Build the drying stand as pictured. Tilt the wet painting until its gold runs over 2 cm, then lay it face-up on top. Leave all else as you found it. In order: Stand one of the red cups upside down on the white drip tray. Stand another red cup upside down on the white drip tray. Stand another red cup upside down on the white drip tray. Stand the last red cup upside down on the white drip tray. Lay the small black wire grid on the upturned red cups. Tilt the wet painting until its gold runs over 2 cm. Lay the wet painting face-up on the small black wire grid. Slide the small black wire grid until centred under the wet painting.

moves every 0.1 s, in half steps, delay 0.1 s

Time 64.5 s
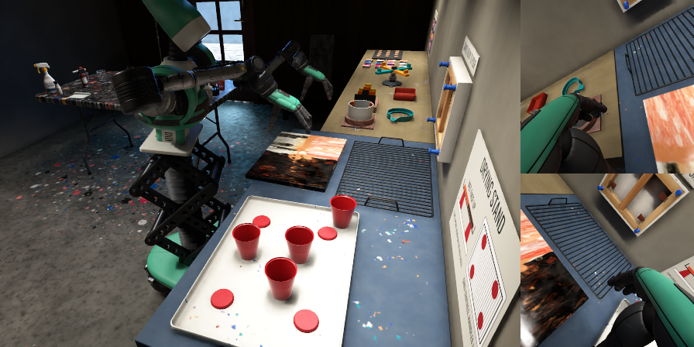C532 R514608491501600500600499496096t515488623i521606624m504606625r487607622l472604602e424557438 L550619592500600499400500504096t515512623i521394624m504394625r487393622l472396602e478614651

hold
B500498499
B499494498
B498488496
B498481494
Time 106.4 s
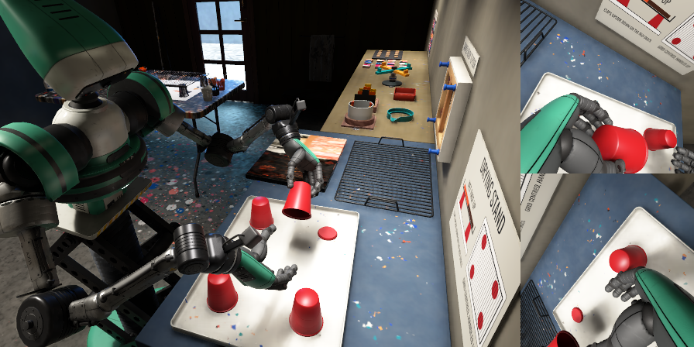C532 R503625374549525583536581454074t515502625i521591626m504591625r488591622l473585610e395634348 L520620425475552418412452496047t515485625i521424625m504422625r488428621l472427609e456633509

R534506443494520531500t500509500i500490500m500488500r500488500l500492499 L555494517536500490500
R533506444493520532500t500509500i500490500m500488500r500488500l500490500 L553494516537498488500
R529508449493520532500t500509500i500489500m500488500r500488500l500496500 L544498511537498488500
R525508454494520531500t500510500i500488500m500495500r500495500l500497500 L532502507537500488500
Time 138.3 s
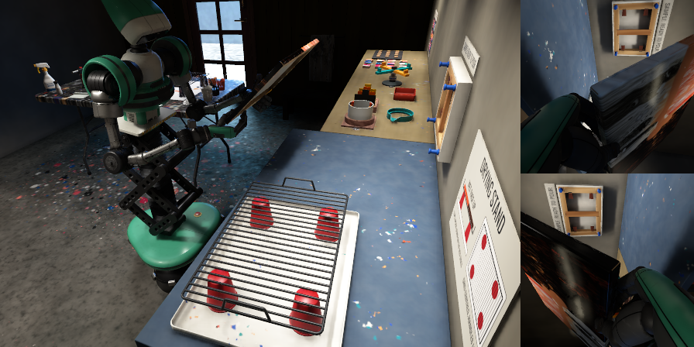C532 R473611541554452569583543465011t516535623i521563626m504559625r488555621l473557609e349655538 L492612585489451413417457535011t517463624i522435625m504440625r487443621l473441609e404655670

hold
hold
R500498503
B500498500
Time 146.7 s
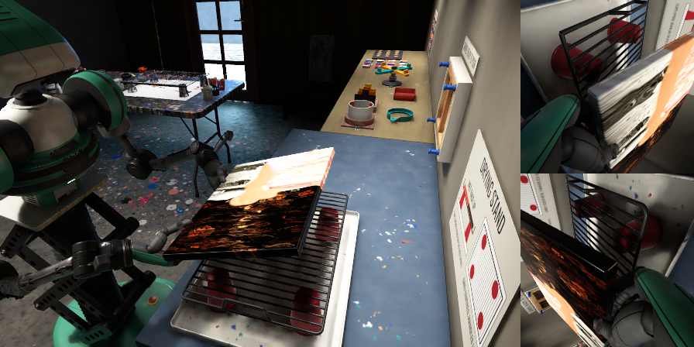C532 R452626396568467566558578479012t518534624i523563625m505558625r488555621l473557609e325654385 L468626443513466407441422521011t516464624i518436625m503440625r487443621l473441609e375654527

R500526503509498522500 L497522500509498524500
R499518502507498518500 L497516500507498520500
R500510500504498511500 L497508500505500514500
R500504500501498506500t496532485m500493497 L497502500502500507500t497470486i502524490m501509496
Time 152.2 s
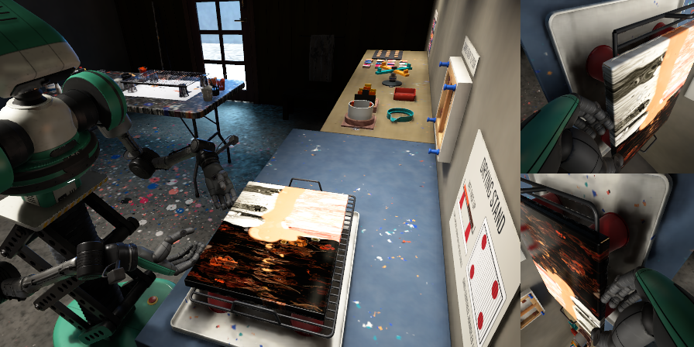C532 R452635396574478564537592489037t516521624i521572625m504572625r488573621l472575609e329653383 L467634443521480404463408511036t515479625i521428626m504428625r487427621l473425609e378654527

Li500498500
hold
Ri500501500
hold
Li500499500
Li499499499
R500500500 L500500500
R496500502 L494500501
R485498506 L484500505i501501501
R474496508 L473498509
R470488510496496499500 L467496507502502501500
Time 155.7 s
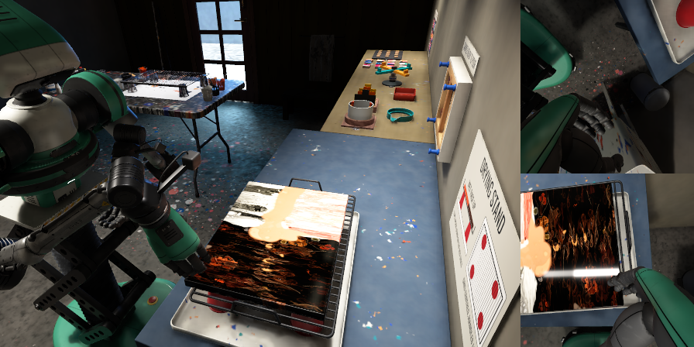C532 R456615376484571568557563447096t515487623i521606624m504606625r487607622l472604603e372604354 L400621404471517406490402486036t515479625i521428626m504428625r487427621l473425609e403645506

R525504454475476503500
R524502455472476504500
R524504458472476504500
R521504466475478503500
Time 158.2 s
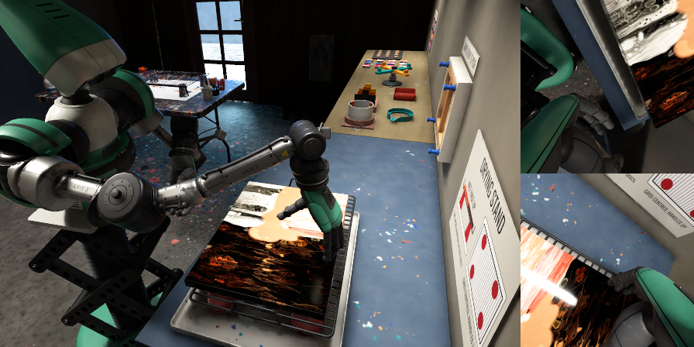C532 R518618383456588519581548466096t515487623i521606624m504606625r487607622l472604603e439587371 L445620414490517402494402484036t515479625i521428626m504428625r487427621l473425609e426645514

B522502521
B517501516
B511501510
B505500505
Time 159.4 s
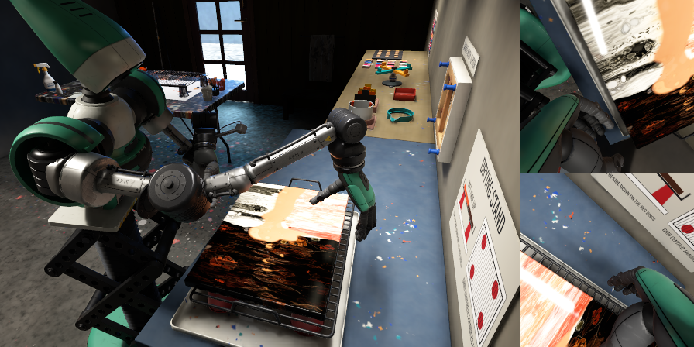C532 R534618394454588516583548472096t515487623i521606624m504606625r487607622l472604603e456588377 L459620420498517401495402483036t515479625i521428626m504428625r487427621l473425609e433645518

hold
hold
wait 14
R499502502 L500504500
R498508503 L500508500
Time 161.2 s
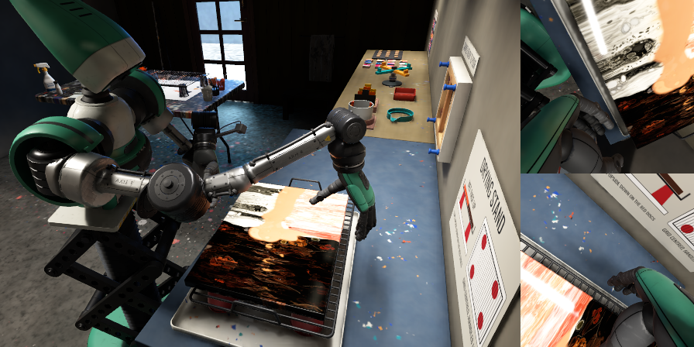C532 R534617394455588516583548472096t515487623i521606624m504606625r487607622l472604603e456588377 L459620420498517401495402484036t515479625i521428626m504428625r487427621l473425609e433645518

R496524505 L500522500
R498538506 L500536500
R498554506 L502546501
R498560503 L502548501
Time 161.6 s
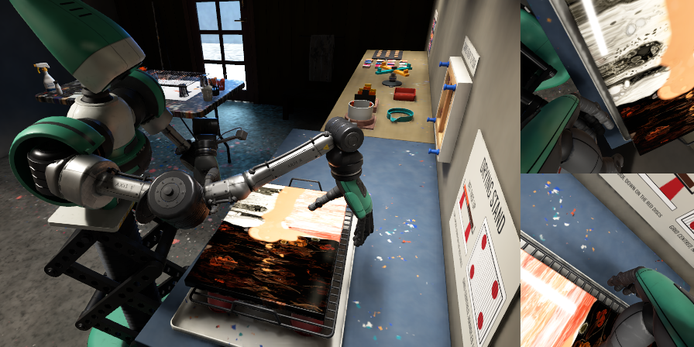C532 R534624396455588516583548472096t515487623i521606624m504606625r487607622l472604603e455591376 L459626420498517401495402483036t515479625i521428626m504428625r487427621l473425609e430646520

R499556502 L502540501
R497544500 L503528500
R497528500 L508514496
R497514500 L514506495
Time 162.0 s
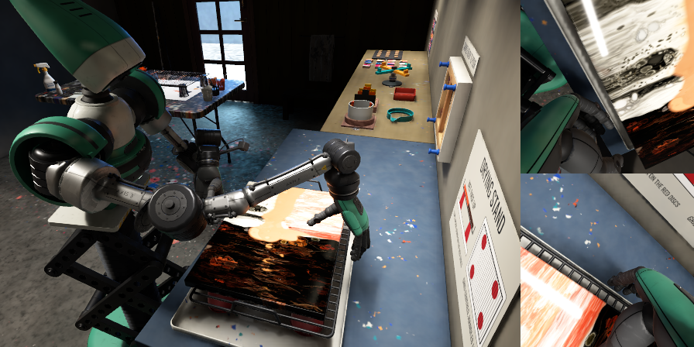C532 R533635396454588516583548472096t515487623i521606624m504606625r487607622l472604603e454597375 L460634420498517401495402484036t515479625i521428626m504428625r487427621l473425609e425648523

R496506502 L514500495
R493502502 L511498496
R489498504
R486498505
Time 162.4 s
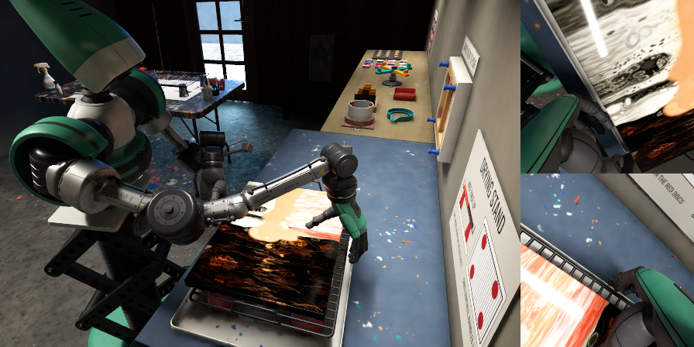C532 R533636396455588516583548472096t515487623i521606624m504606625r487607622l472604603e453599374 L462634419498517401495402483036t515479625i521428626m504428625r487427621l473425609e427648522

R485498503
R484500505499500502500
R484500505
R485500506i500497501 Li500500499
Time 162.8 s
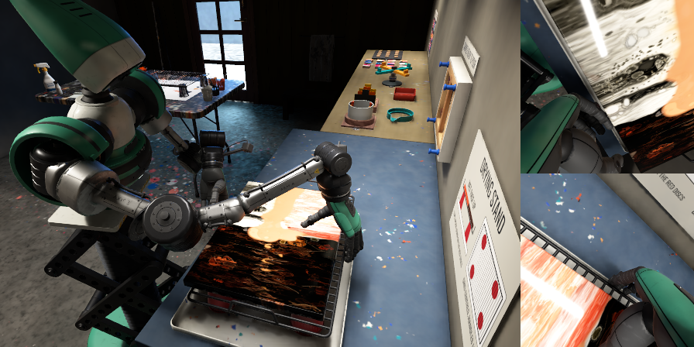C532 R530636397455588515583548472096t515487623i521608623m504608625r487608622l472604603e452601371 L462634419498517401495402483036t515479625i521428626m504428625r487427621l473425609e427648522

R489500504r500499500
R492500504i500496501m499496500
Rm499496501r500499500
R496498502i500496502r500499500
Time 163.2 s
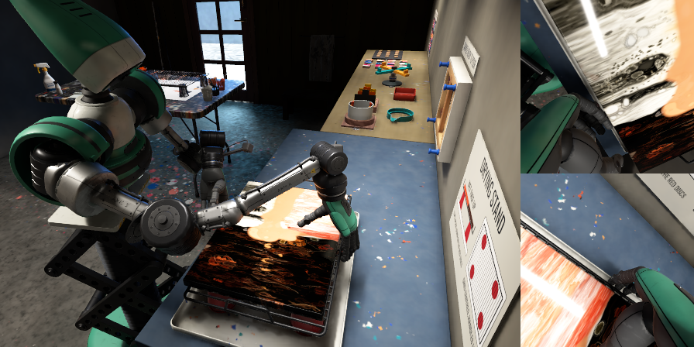C532 R528636398455588515583548472096t515487623i521607623m504608625r487607621l472604603e451602370 L462634419498517401495402483036t515479625i521428625m504428625r487427621l473425609e427648522

Rm500496501
hold
Ri500496501
Li501499501
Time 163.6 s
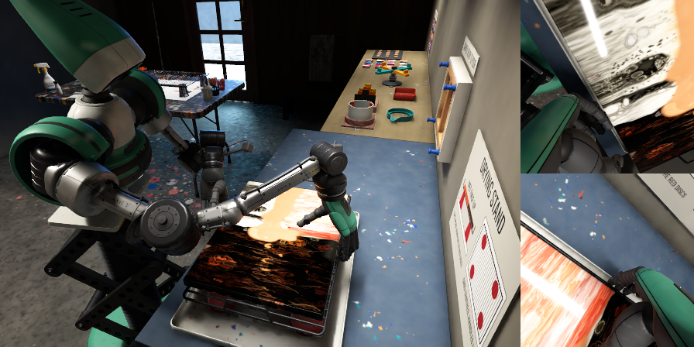C532 R528636398455588515583548472096t515487623i521607624m504607625r487607621l472604603e451602370 L462634419498517401495402483036t515479625i521428625m504428625r487427621l473425609e427648522

Ri500496501
hold
Li501500500
Ri499496501m500496501 L500500500
Ri499494501
Ri499493502
Ri500493502
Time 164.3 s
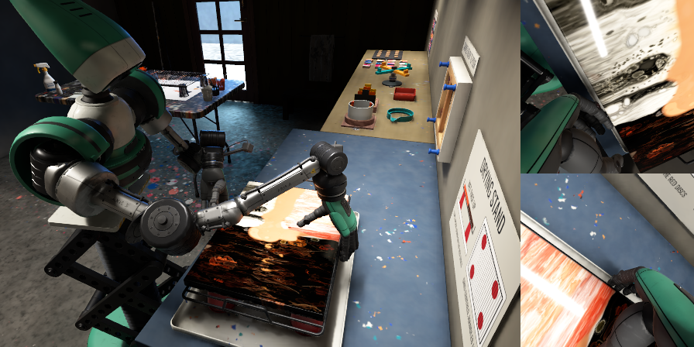C532 R528636398454588515583548472096t515487623i521605624m504606626r487607621l472604603e451602370 L462634419498517401495402483036t515479625i521428626m504428625r487427621l473425609e427648522

Ri500492502m501498500
Ri500490503
Li500499500
Ri500490502
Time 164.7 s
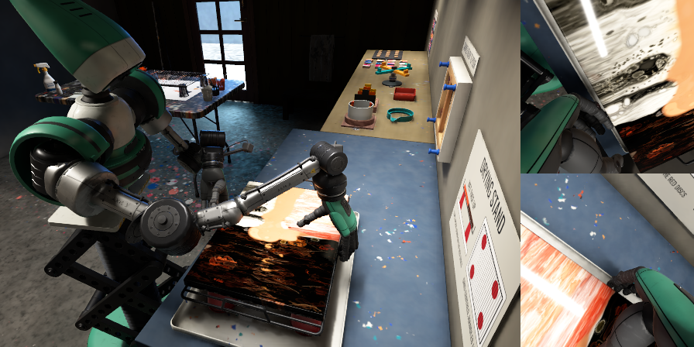C532 R528636398455588515583548472096t515487623i521602625m505604626r487607621l472604603e451602370 L462634419498517401495402483036t515479625i521428625m504428625r487427621l473425609e427648522

Ri500491502m500502500
hold
Ri500492501
Ri500493501
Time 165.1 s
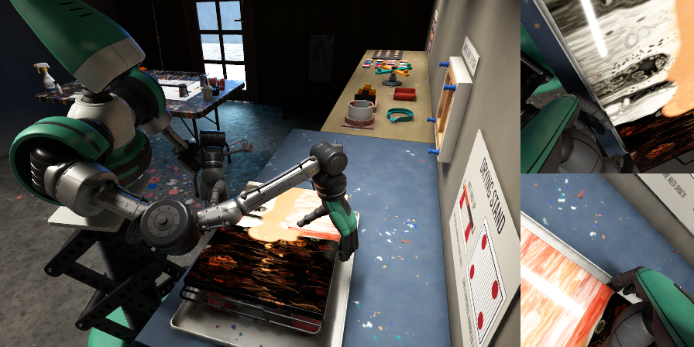C532 R528636398455588515583548472096t515487623i521599626m505605626r487607621l472604603e451602370 L462634419498517401495402483036t515479625i521428625m504428625r487427621l473425609e427648522

R499500502
R503498500i500492502 L496498502
R508498499 L486498505
R514496498 L473500509
R512484497i500498500 L463496512
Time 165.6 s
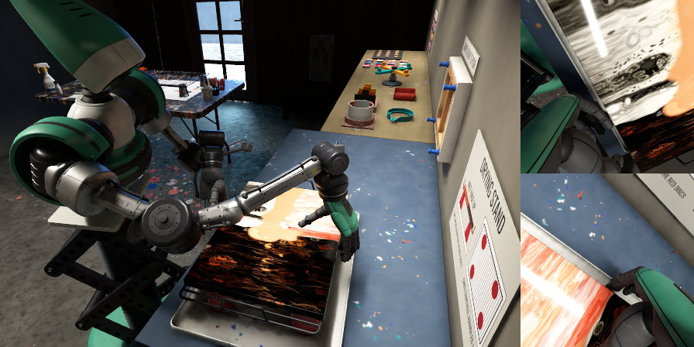C532 R529636397454588515583548472096t515487623i521594627m505605626r487607621l472604603e451601370 L461634419498517401495402483036t515479625i521427625m504428625r487427621l473425609e426648523

R507468498i500502499 L456490514i500501500
R501446498500500497500i500512497 L459482514
R497422498498500496500i500513497 L468476509
R485406493497500490500i500510498m499501500e495468476 L481470505
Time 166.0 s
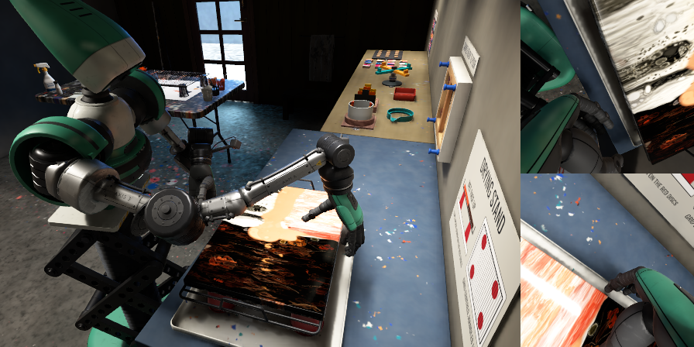C532 R531630397455588515583548472096t515487623i521595627m505606626r487607621l472604603e453598372 L453632422498517401495402483036t515479625i521428625m504428625r487427621l473425609e423649525

R466404489495500481500e479480449 L490466503
R439414481491500473500e459500426 L497470500
R415432473490500470500e437500404 L500478497
R408458472489500471500e428504407 L498488499
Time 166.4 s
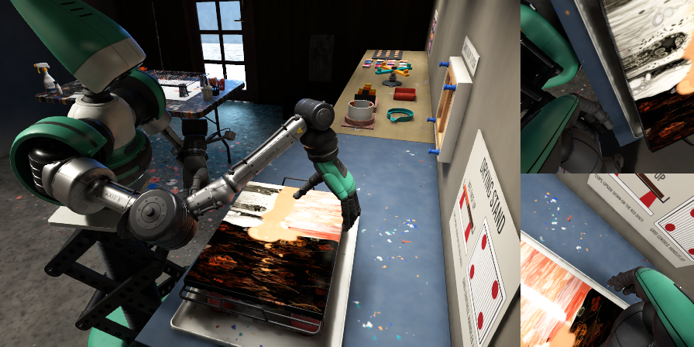C532 R524610394467594511589534470096t515487623i521606624m504606626r487607621l472604603e449594362 L451626423498517401495402483036t515479625i521428625m504428625r487427621l473425609e425648523

R418482475491500476500e430508424 L500494500
R436492481493500480500
R454500488495500484500
R470500493496500489500
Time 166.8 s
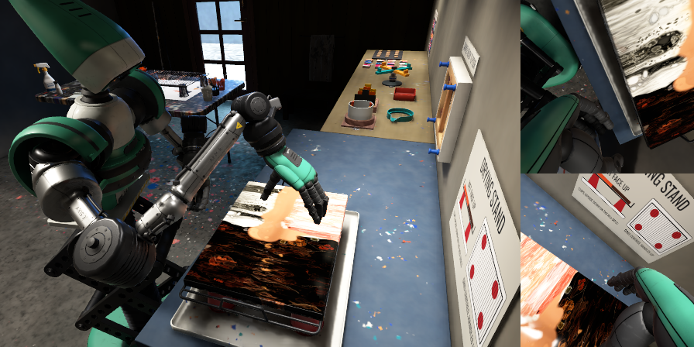C532 R508605389487599504594513468096t515487623i521605624m504606626r487607621l472604603e434595345 L450624423498517401495402483036t515479625i521428625m504428625r487427621l473425609e426648522

R484500495
R494500498501500498500
R498500499500500500500
R500500500
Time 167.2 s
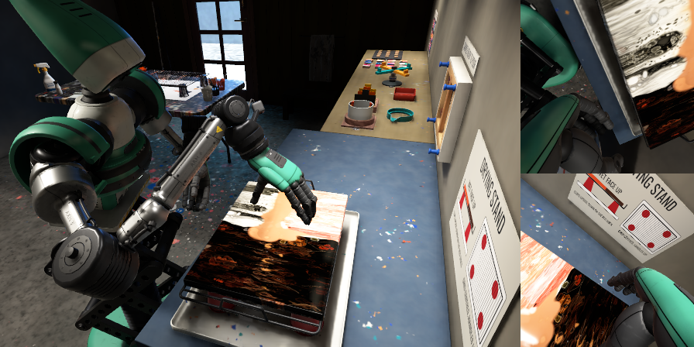C532 R504605387493600503594507467096t515487623i521605624m504606626r487607621l472604603e429595342 L451624423498517401495402483036t515479625i521428625m504428625r487427621l473425609e426648522

hold
hold
hold
hold
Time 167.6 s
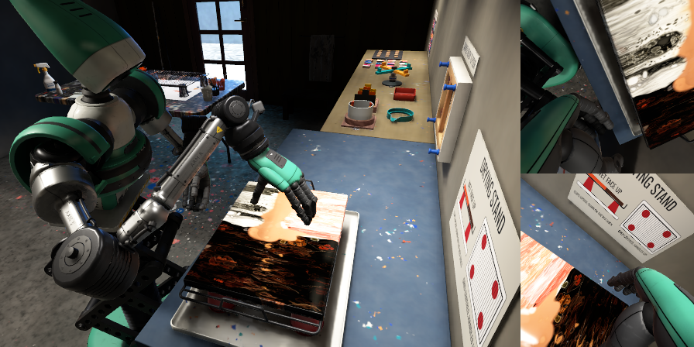C532 R504605387493600502594508467096t515487623i521605624m504606626r487607621l472604603e429595342 L451624423498517401495402483036t515479625i521428625m504428625r487427621l473425609e426648522

hold
hold
hold
hold
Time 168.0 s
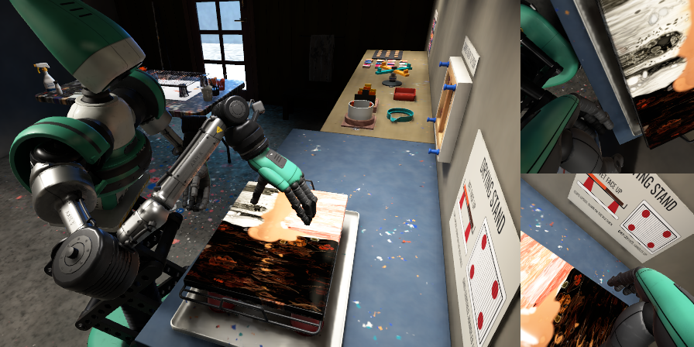C532 R504605387493600502594508467096t515487623i521605624m504606626r487607621l472604603e429595342 L451624423498517401495402483036t515479625i521428625m504428625r487427621l473425609e426648522

hold
hold
hold
hold
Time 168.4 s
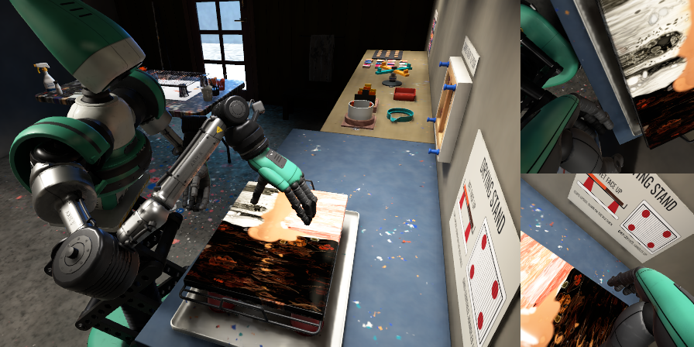C532 R504605387493600502594508468096t515487623i521605624m504606626r487607621l472604603e429595342 L451624423498517401495402483036t515479625i521428625m504428625r487427621l473425609e426648522

done
